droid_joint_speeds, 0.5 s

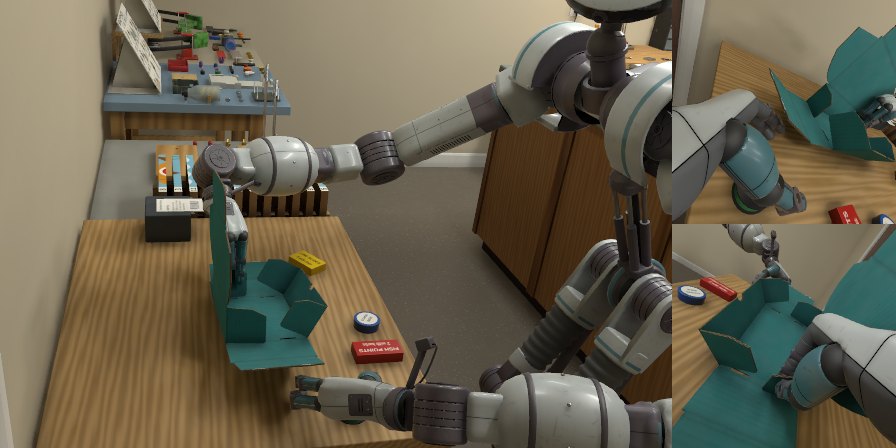R joints 69 26 -38 65 93 -84 -71, 782 -125 853, -8 24 -97, 0 97 24, 0, tips 20 49 152, 25 65 155, 9 56 78. L joints 30 53 -23 99 104 -37 15, 653 248 847, -7 -87 -48, -100 3 9, 96, tips 21 0 153, 30 -116 155, 6 -117 154. Torso joints 490. Base. Camera 949 1169 1610, -25 -87 -43, -97 24 9

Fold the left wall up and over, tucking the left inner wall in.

[0.07, 0.00, -0.14, 0.11, -0.22, 0.01, 0.21, 1.00, 0.000, 0.000, 0.000, 0.000, 0.000, 0.000, 0.000, 0.000, 0.000, -0.04, 0.02, -0.02, 0.15, -0.23, 0.23, 0.08, 0.19, 0.000, 0.000, 0.000, 0.000, 0.000, 0.000, 0.000, 0.000, 0.000, 0.000, 0.000, 0.000, -0.002]
